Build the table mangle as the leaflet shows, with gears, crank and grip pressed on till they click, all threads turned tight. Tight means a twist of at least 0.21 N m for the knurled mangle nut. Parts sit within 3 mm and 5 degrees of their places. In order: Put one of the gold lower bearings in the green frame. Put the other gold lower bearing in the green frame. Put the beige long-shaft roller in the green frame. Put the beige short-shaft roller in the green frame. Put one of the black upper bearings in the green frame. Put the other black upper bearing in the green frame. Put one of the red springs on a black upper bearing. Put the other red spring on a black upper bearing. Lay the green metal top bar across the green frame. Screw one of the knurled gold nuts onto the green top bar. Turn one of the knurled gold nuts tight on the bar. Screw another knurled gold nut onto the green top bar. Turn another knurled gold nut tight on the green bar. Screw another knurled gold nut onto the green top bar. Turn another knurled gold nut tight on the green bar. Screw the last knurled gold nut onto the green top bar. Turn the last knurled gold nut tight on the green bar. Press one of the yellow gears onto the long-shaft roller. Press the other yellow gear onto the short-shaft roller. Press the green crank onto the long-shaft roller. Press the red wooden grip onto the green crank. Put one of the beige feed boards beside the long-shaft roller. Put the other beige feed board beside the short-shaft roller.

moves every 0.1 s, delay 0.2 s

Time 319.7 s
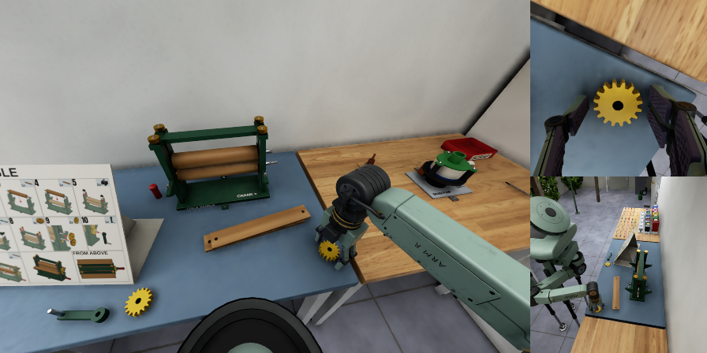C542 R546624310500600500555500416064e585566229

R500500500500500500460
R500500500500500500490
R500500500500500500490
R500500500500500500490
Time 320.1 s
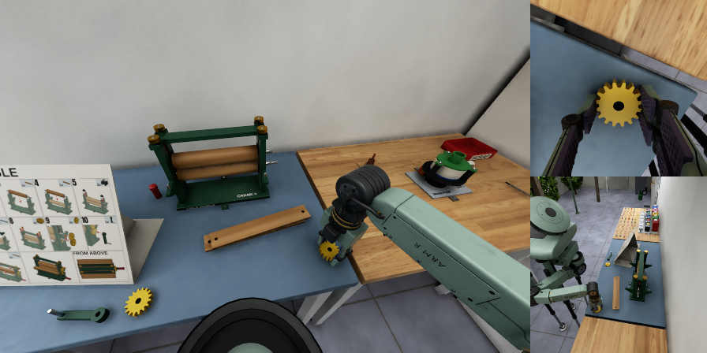C542 R546623310500600500554500416047e585566228

hold
hold
R500489500
R500477500
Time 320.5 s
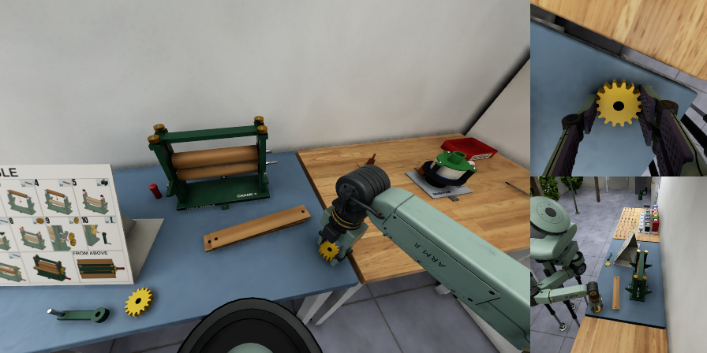C542 R546623310500600500554500416047e585566228

R501464500
R500454500
R500455500
R500464501
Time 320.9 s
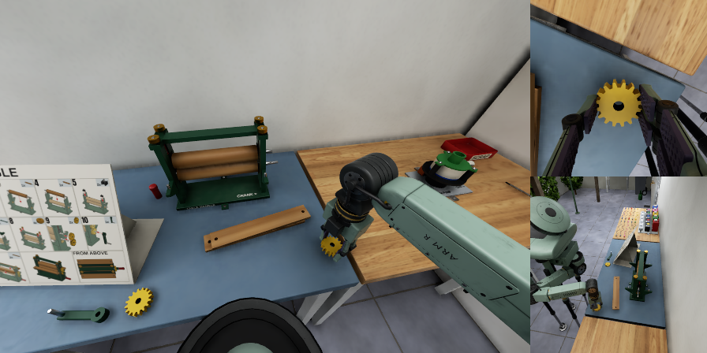C542 R546611310500600500554500416047e584559228

R500479501
hold
hold
R500500500
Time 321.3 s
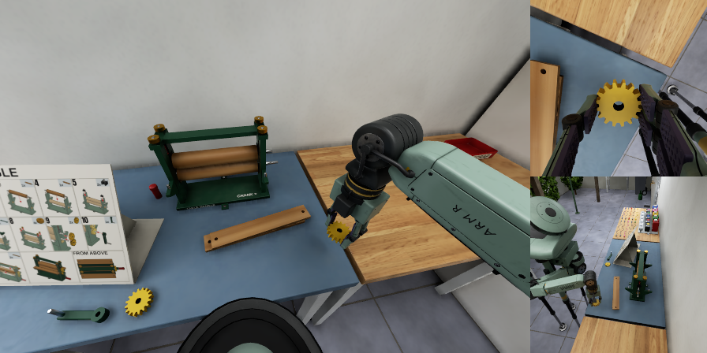C542 R546598310500600500554500416047e583554229

hold
R500498501499498501500
R500495503499496502500
R499490507499494503500
R499485510500491505500e501496509
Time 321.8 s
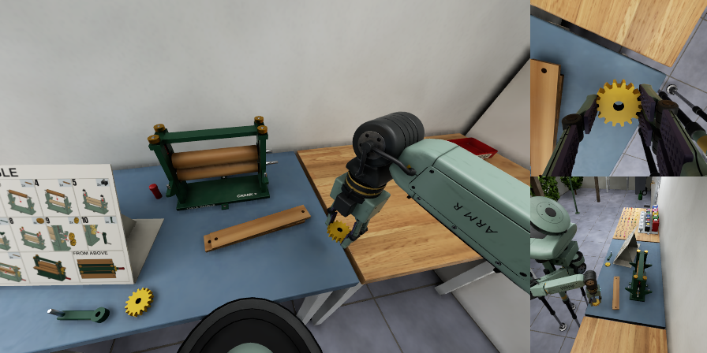C542 R546598310499600499556500417047e583554230

R499480514500487508500e499490511
R499477516500484509500e500493517
R499475516500483509500
R499475516501484509500e500495520
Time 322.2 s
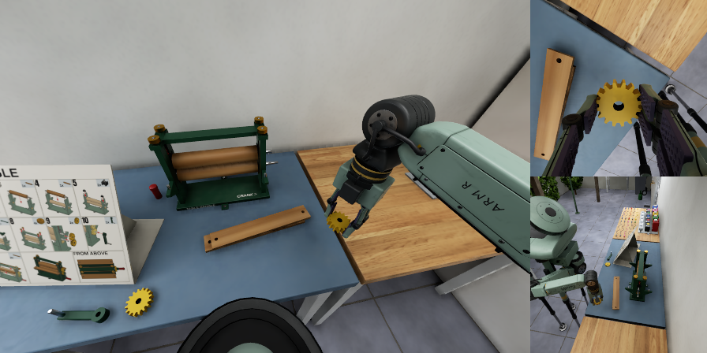C542 R546590315490599497568505427047e583552236

R499475516501484509500e498489517
R498475517502484509500e499494520
R498475517503485510500
R499476516503485510500
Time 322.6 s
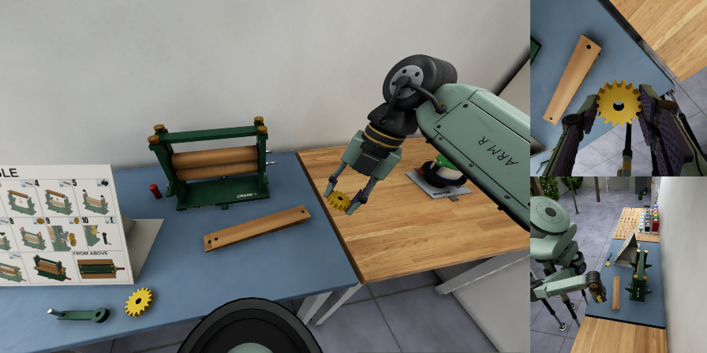C542 R545579323477597494583517447047e583549245

R499475516503484510500e497494521
R498475516504484510500e495489519
R498475516505485510500e496496522
R499477517505486510500
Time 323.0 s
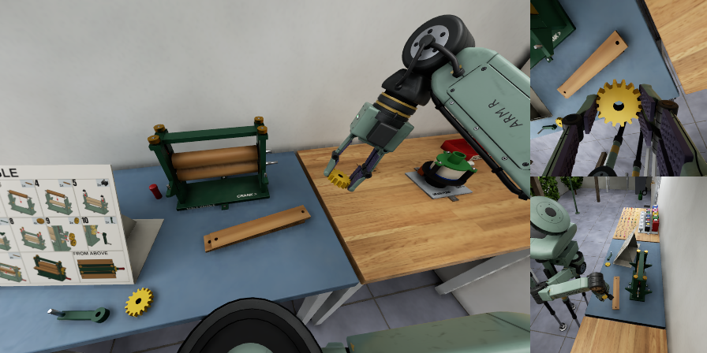C542 R545568330463593492589533469047e582548255

R498480519505486510500e496502526
R496482521506486511500e494496524
R495487523507487511500e494499525
R494491526507487511500e494506529
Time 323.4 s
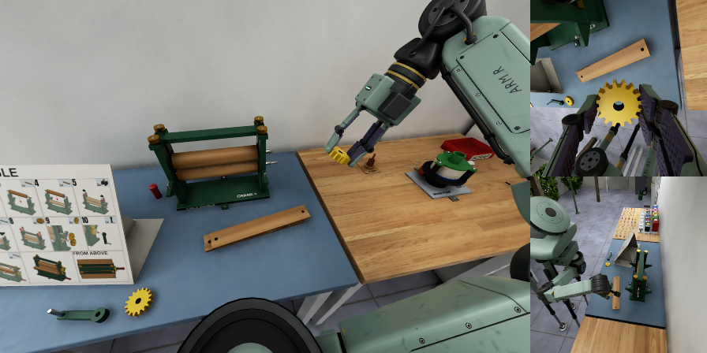C542 R544558338451587489587548492047e580547266

R493495528508487511500e493508530
R493496528508487511500e491504528
R492497528509488511500e490503526
R492498529510488511500e488501526
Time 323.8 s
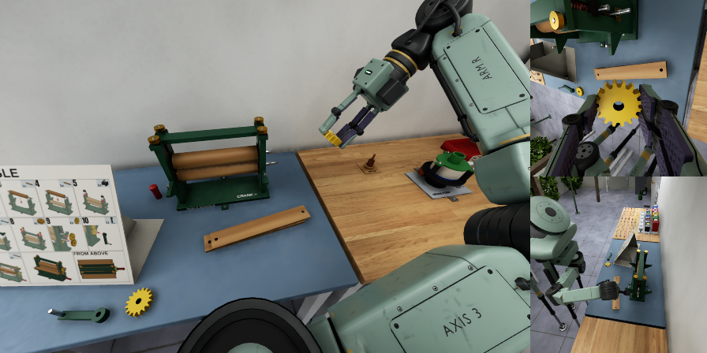C542 R541554349439579487577562516047e577550279

R492499529510489511500e487500525
R491499528510489511500e486501525
R491501528510489512500e485501525
R491503528511490512500e484499523
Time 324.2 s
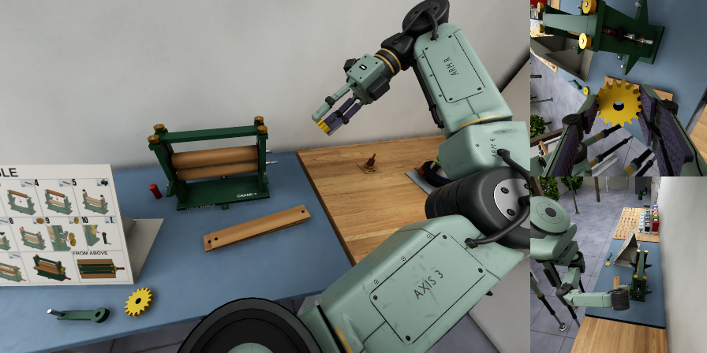C542 R538553362429569486560570538047e571550292

R492504526511491511500e484501521
R492506523511491511500e485503519
R494512517512492512500e494510513
R496518512512492513500e500520508
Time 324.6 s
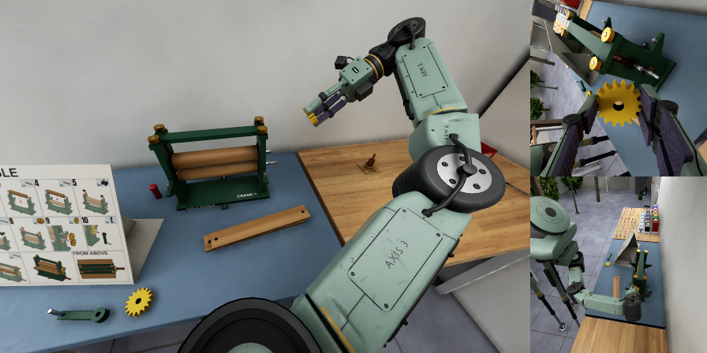C542 R534555374420558484540571558047e564551302

R498523506512492512500
R498526502513493512500
R499527500513494512500
R500529500513494512500
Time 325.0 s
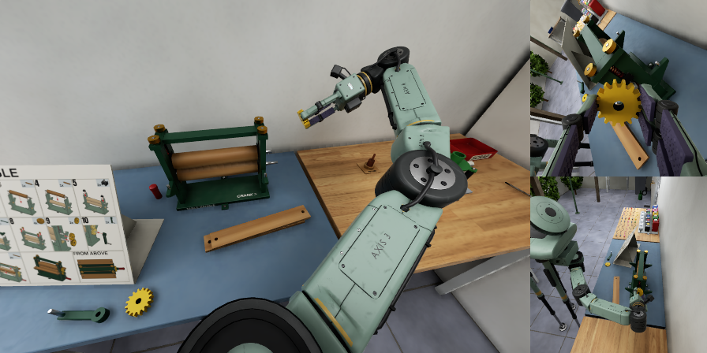C542 R533563379412545483519564575047e566561304

R499528501513494512500
R499529500513495513500
R500528500513496512500
R500528500514496512500
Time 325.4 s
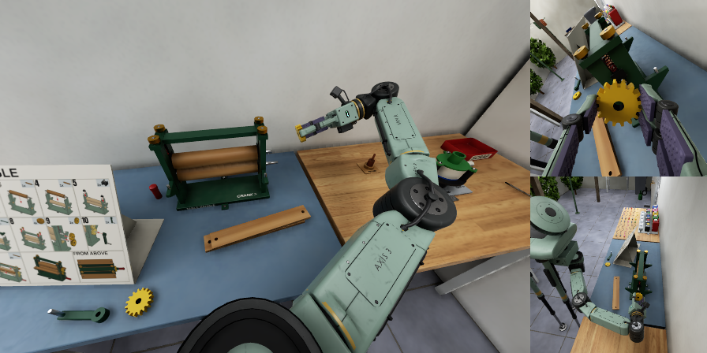C542 R532576379407531483500549587047e569576303

R499529500514496512500
R499529501514497513500
R499530501514498512500
R498531500513498511500e494526501
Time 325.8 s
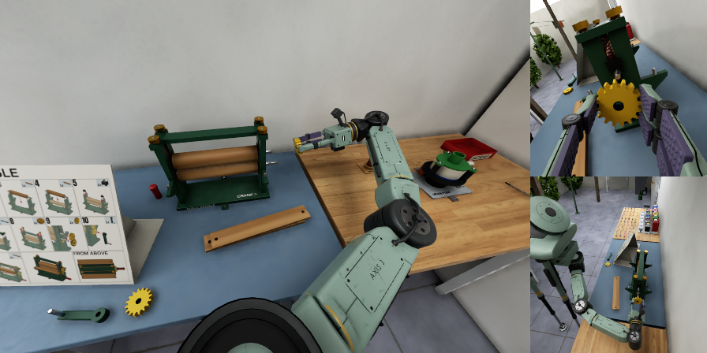C542 R532589379403517483488528595047e569590302

R496530500512499510500e494524500
R495527499510499509500e493523500
R493520499507500506500e496517499
R493513499503500503500
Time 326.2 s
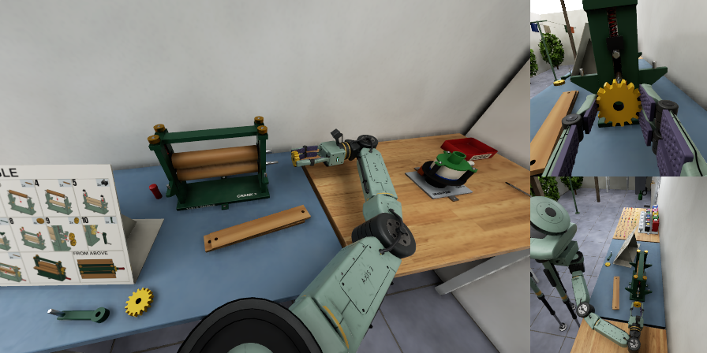C542 R531602379402503483483506598047e566602303

R495506499
R496503499
hold
hold
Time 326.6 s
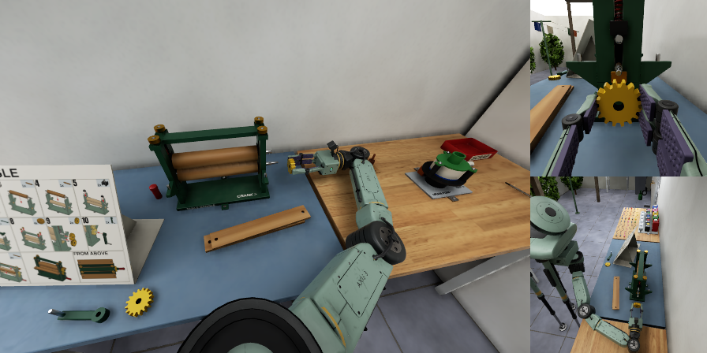C542 R528607378402500482482501598047e565605302

R500499500501500500500
hold
hold
hold
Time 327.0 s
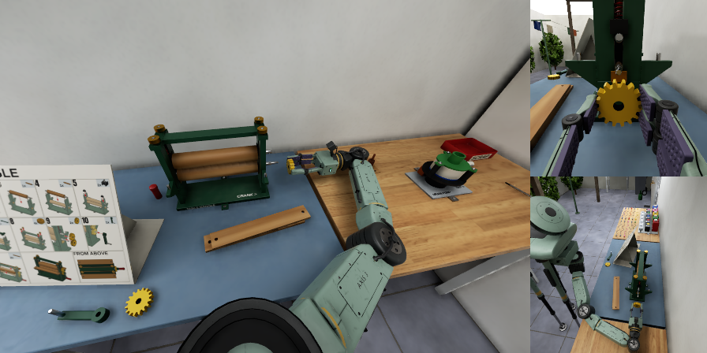C542 R528607378402500483483500598047e565605302

Re503493500
Re507482500
Re507479500
Re506478501
Re504479502
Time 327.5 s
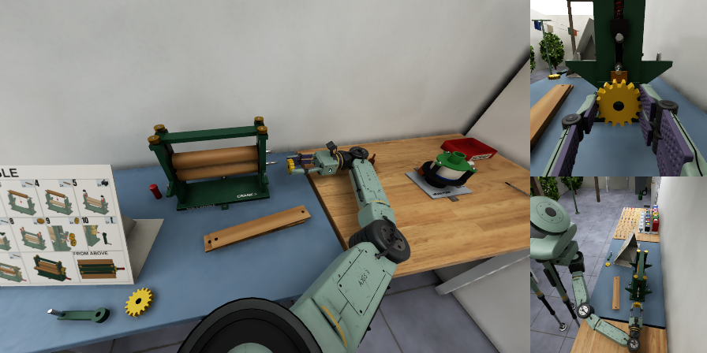C542 R527607378402500482482500598047e567599301

Re503478502
Re501477505
Re499477506
R500500500e498478506
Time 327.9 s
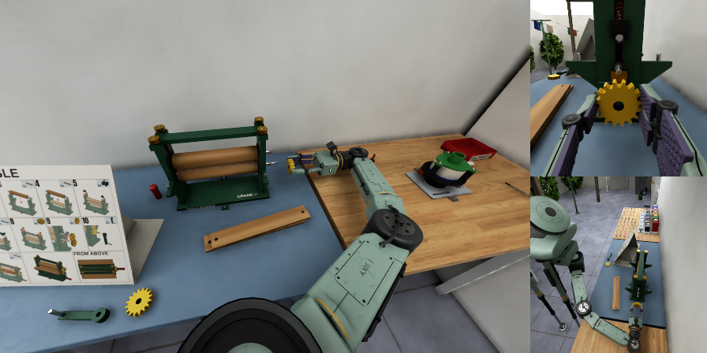C542 R528607378402500482482500598047e569589303

Re497481507
Re494481508
Re492480509
Re490477510
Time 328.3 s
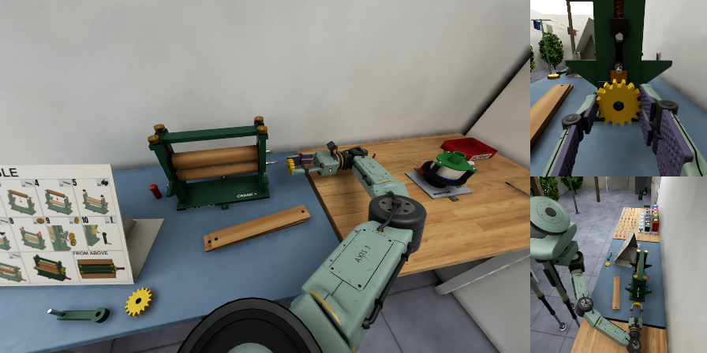C542 R528607378402500482482500598047e568582305

Re489472512
hold
hold
hold
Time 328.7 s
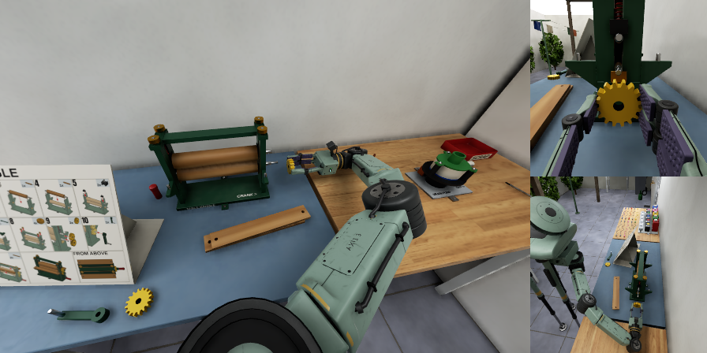C542 R528607378402500483483500598047e565575308

R494495499
R488489497e508494491
R485485496e510493488
R484485497e509494487
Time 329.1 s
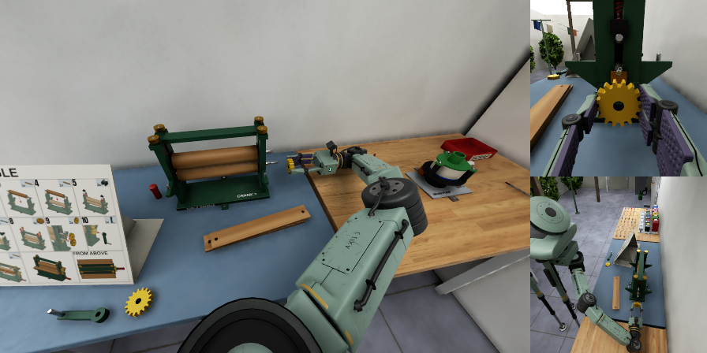C542 R526605378402500482482500598047e566573306

R486490498
R490496498
R492499499
R491500499
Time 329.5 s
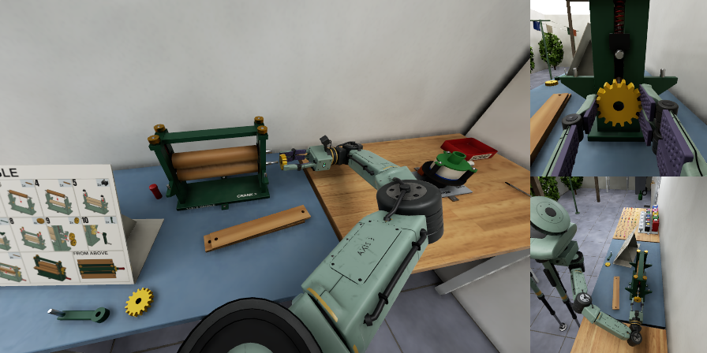C542 R519600377402500482482500598047e569571302

R489500498
R487500497
R488500498
R491500499
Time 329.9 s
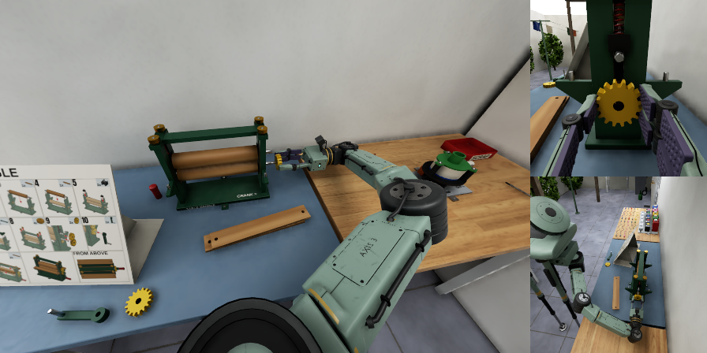C542 R515600376402500482482500598047e569570302

R493500498
R495500499
R497500499
hold
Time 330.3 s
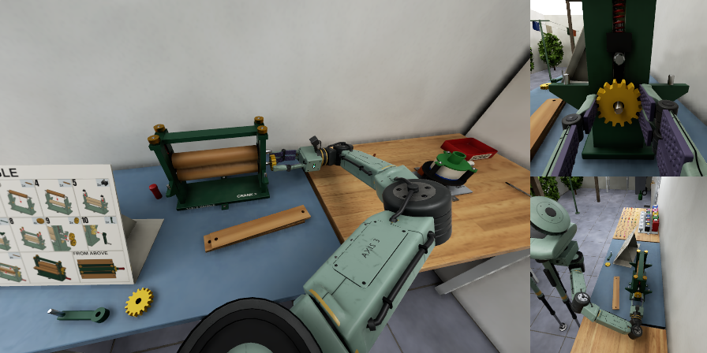C542 R511600375402500483483500598047e570569301

R500500500
hold
R499500500
R495500499
R491500498e499495501
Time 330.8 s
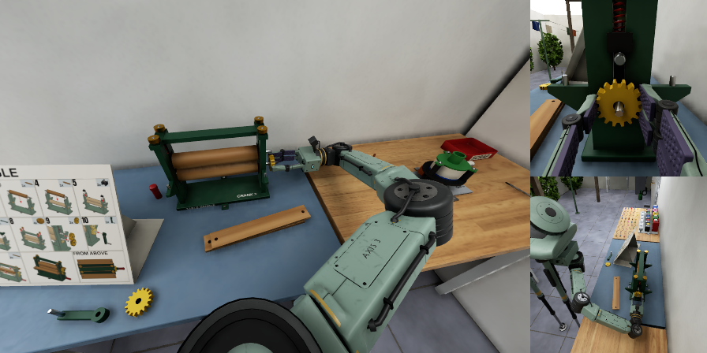C542 R510600375402500482482500598047e570569301

R491500498
R491500499
R490500498500500500500
R487500498
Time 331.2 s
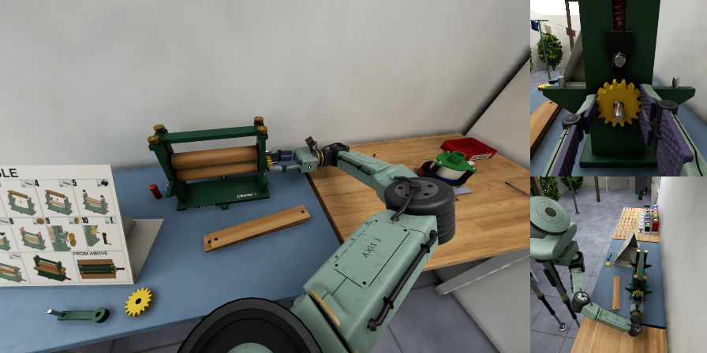C542 R507600375401500483483500599047e570568301

hold
hold
R495500499
R501500500
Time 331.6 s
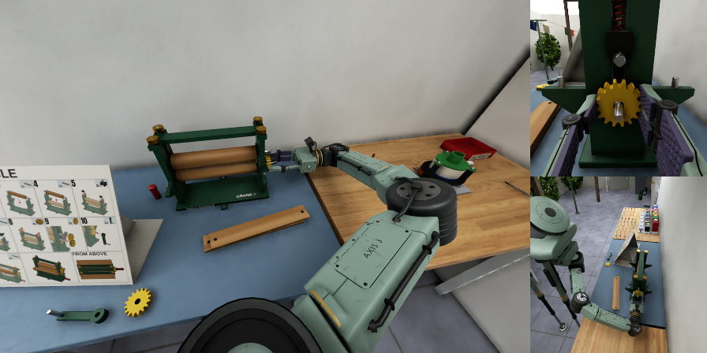C542 R507600375401500484484500599047e570568300

R504500501
R505500501
R505500501
hold
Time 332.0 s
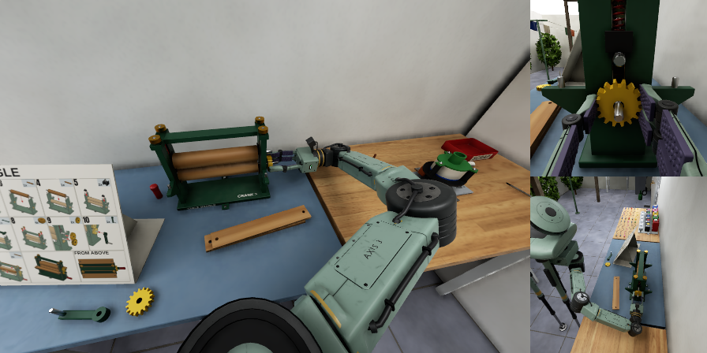C542 R509600375401500484484500599047e570569300

hold
hold
R502500500
R500500500500499500517
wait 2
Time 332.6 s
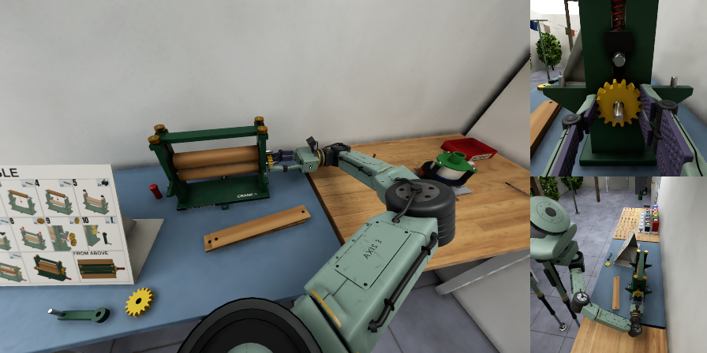C542 R509600375401500483483500599047e570569300

hold
hold
hold
hold
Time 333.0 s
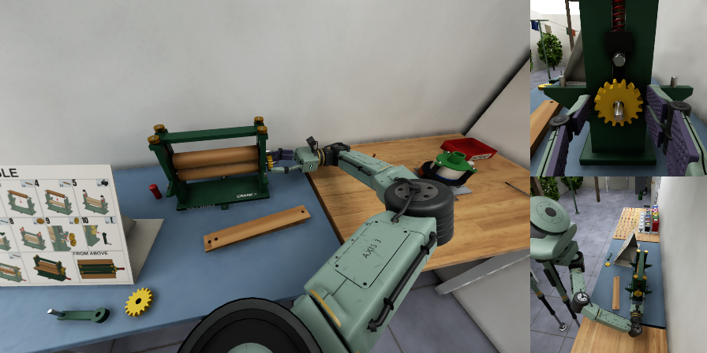C542 R509600375402500483483500598064e570569301

hold
R507500501e499499501
R514498501e499499502
R518490499e502497497
R519480495e504489491
R514466487e507478485
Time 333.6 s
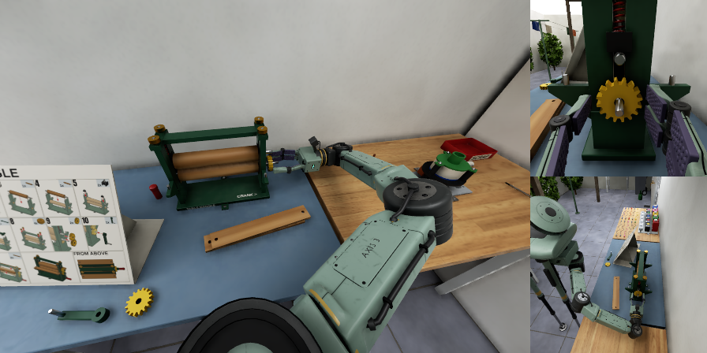C542 R513600375402500482482500598064e570568300

R508454480e509468476
R504450478e510472473
R504451478e511481470
R504450477e513490469
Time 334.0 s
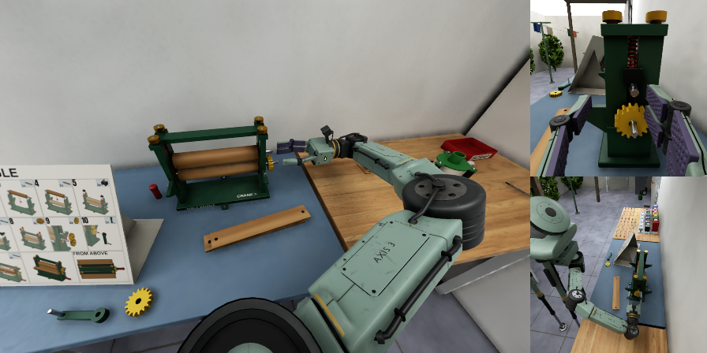C542 R518583369401500483483500599064e574557291

R504450477e512495471
R505449478e510497473
R505452480e507496478
R504460483e506499483
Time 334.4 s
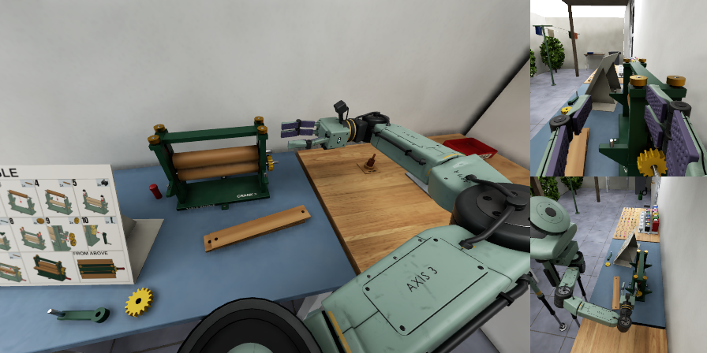C542 R519561359401501483483500599064e579552278

R502472487e505503489
R501486494
hold
R500500500
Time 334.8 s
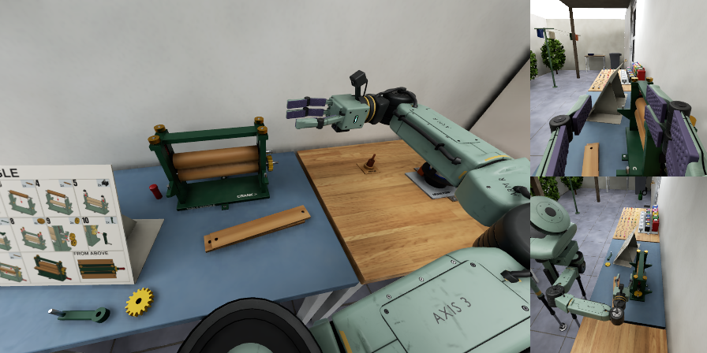C542 R521545352401501483483500599064e580552272

hold
hold
R497501500500499500500
R490501499501497499500
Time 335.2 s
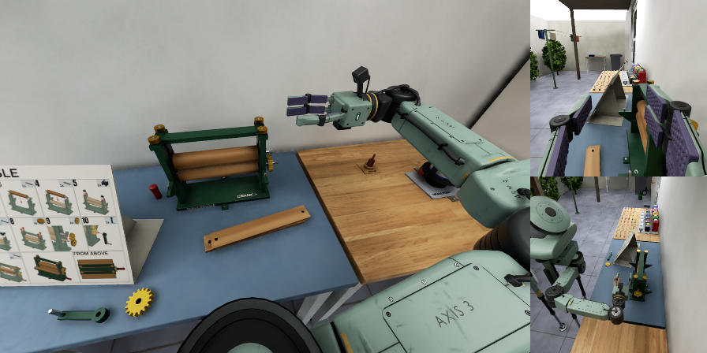C542 R521545352402500483483500598064e580552272

R480502496502494497500
R470503493503490495500
R460504490505486494500
R453506486507483493500
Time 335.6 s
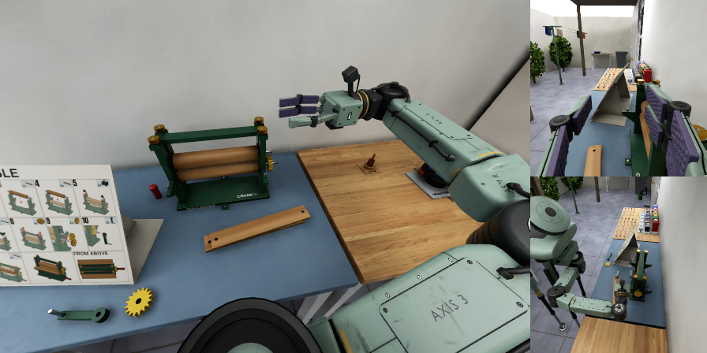C542 R512546350404505474473498596064e579552277

R448508481508481492500
R443509474510478490500e481496533
R442510469512476490500e478498535
R442512463514473490500e473495537
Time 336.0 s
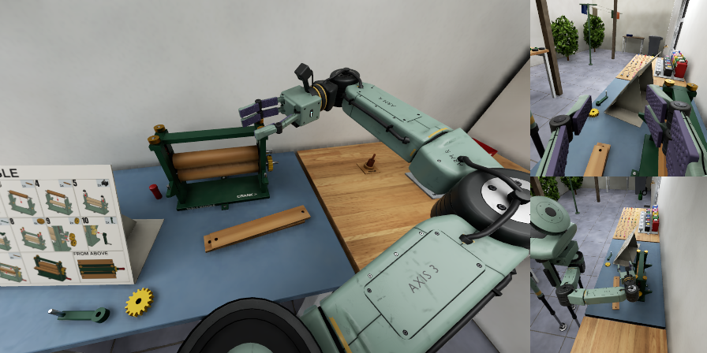C542 R490549342417521449446492584064e572550290

R446514459516473490500e469493536
R448514455518471491500e464493537
R453515452519469492500e460494536
R458516452521469494500e457493534
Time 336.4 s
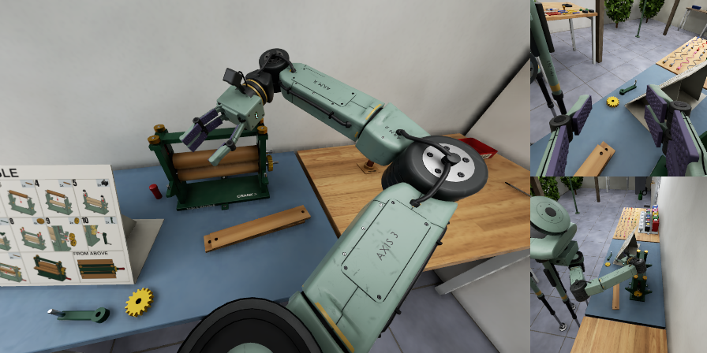C542 R465555324449547428415486551064e558548306

R465516454522470496500e456494530
R470515454523469497500e453494527
R474514458523471499500e452494522
R477513461522472501500e452494518
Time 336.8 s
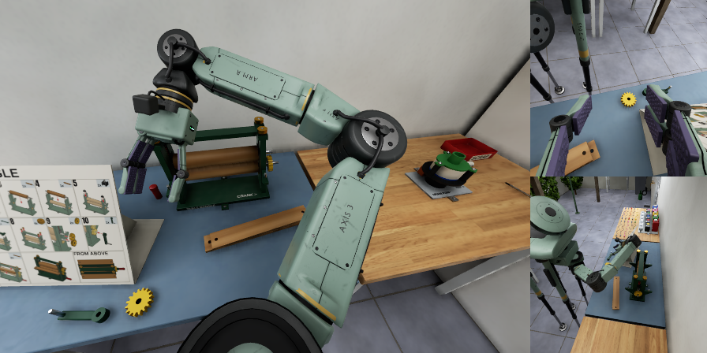C542 R449562303489574433401485500064e538545320

R480511464521473503500e453495515
R482508467520474505500e455495511
R485506470519476506500e458495508
R487505474517478507500e461496505
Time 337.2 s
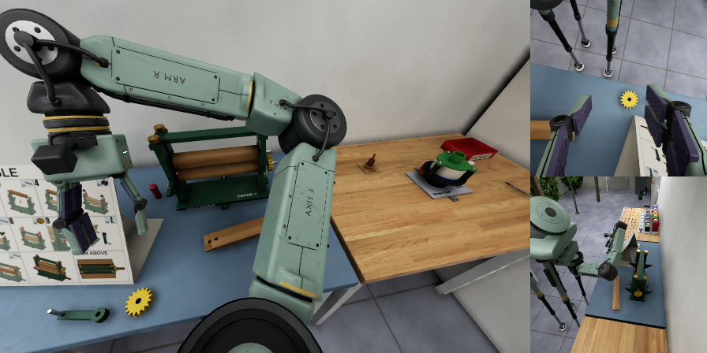C542 R439567287509592462411490455064e517542327

R487503477515481507500e465497503
R489502480513483507500e469498501
R491501482511485507500e473498499
R492500485508488506500e479498499
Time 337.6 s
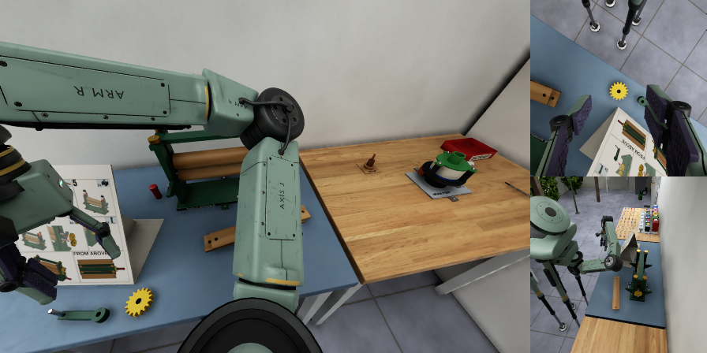C542 R433569276507599488431496428064e500540329

R494499488506491505500e483499499
R496499492504495503500e489499499
R498500496502497502500e494500499
hold
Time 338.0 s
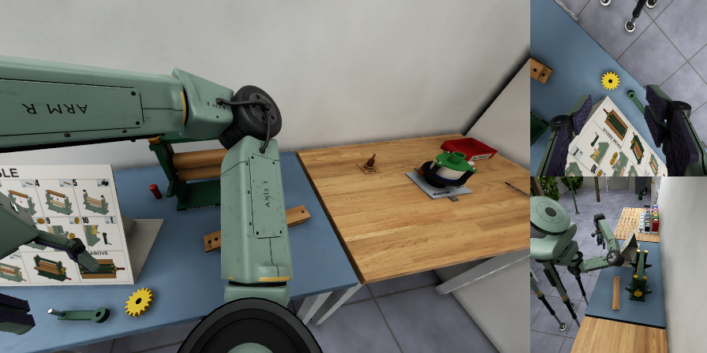C542 R431568271501600499442500419064e493539328

hold
R500501500500500500508
R500507501
R499515504
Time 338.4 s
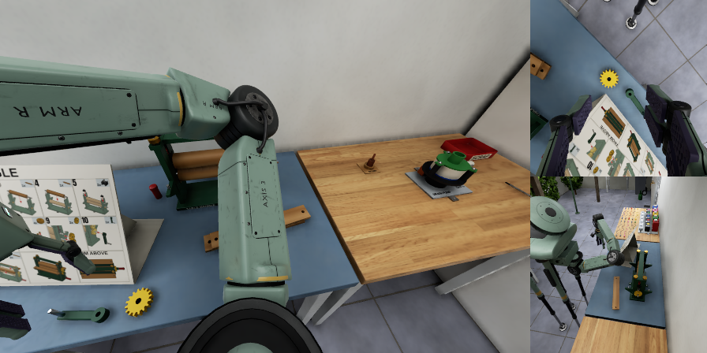C542 R430569271500600500443500418065e492539328

R499529508
R499542510
R498549512
R498552513
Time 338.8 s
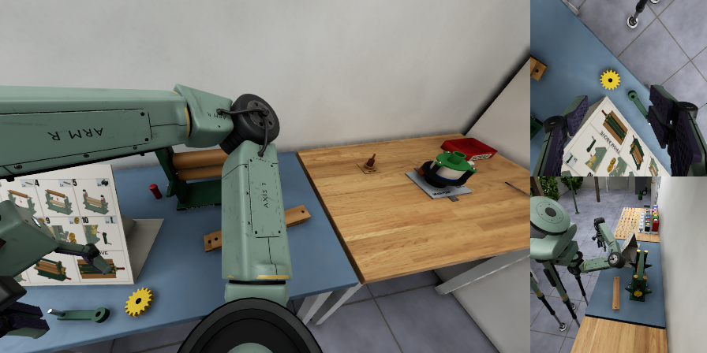C542 R430581273500600500443500418072e494546331

R498550512500500500500
R498545511
R499533508e507516504
R499520505
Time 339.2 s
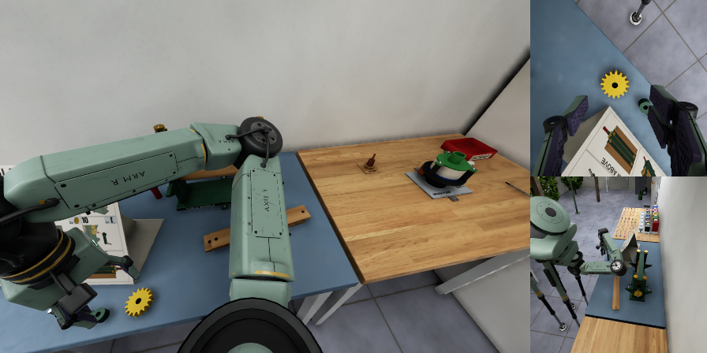C542 R429603279501600500443500418072e497559336

R500509502500500500500
R500502501
hold
hold
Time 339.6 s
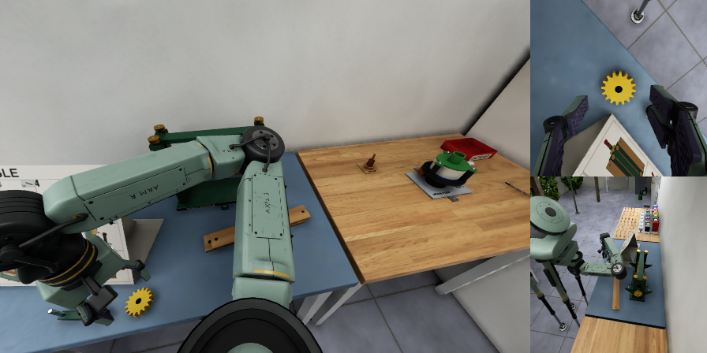C542 R429609280501600500443500418072e498562336

R500507500500499500500
R500517500500498500500
R499527500
R499533500
R499527500500500501500
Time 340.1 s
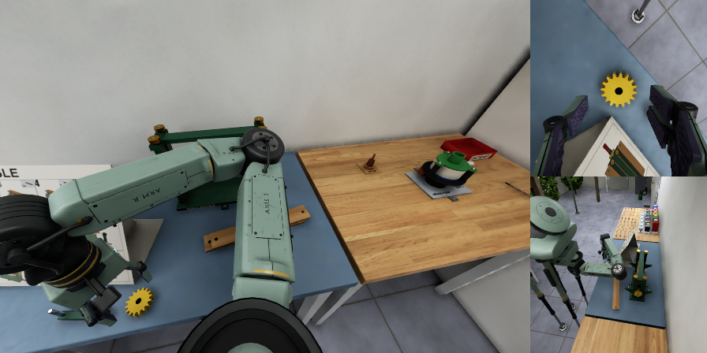C542 R429614280501600500444500417072e498566337

R500515500500500501460
R500506500500501501460
R500501500500502500460
R500500501500502500460
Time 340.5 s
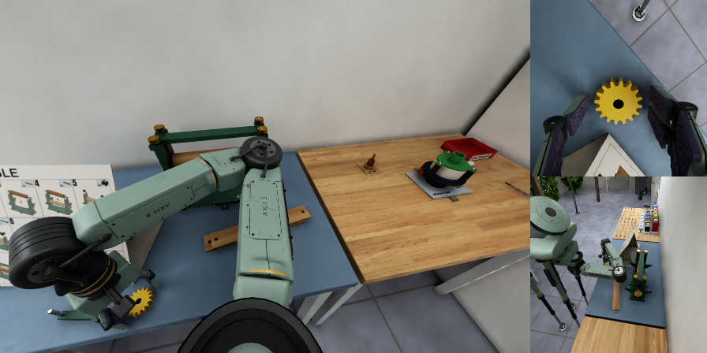C542 R428624280500600500444500417069e498570337

R500500500500501500460
R500500500500500500460
R500500500500500500490
R500500500500500500490
